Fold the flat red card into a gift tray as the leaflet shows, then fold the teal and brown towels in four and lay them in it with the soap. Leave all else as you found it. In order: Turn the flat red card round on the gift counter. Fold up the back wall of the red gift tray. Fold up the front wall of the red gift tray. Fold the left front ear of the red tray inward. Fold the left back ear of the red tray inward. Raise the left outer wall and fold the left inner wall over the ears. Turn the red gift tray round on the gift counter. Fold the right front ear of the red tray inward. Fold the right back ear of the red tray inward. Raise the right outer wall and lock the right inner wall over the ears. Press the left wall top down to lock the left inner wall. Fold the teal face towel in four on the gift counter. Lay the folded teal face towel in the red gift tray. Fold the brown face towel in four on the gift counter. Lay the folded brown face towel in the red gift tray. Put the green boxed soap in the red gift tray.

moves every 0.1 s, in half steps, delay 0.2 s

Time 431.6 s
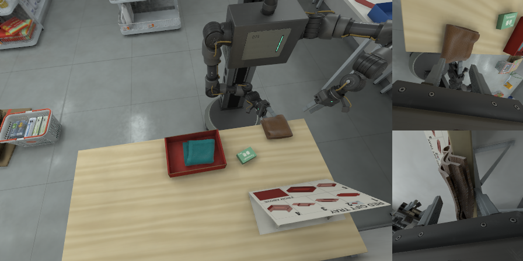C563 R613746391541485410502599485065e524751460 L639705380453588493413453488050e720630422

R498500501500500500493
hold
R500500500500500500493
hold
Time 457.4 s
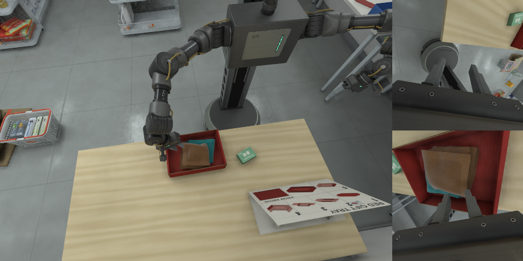C563 R476716337540591510412541477030e465637391 L671696394453588493413453488050e737632452

hold
hold
R504500499498500501500
R509500498
R519498498498498504500
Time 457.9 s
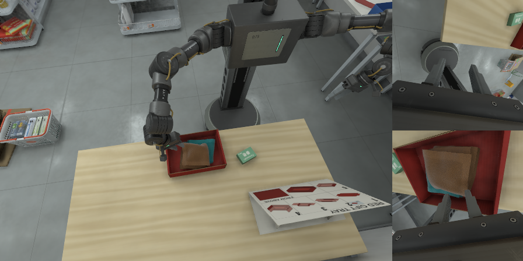C563 R476716337539591510411541477030e466637391 L671696394453588493413453488050e737632452

R529498498498498507512
R540498497497496510500
R549498498497496510523
R560498497496496511500
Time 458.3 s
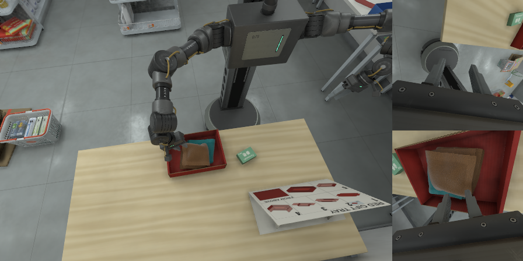C563 R481716337536593509410537476031e465637392 L670696394453588493413453488050e737632452

R568500496495494514512
R575500496497492515500
R582500495497492515512
R583498497495494514500
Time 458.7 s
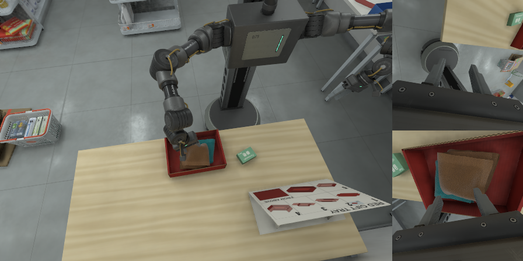C563 R496716336525597508408526470064e468634390 L670696394454588493413453488050e737632452

R584498499494494512511
R580500499496494511500
R582500498496492511512
R584502499497492510500
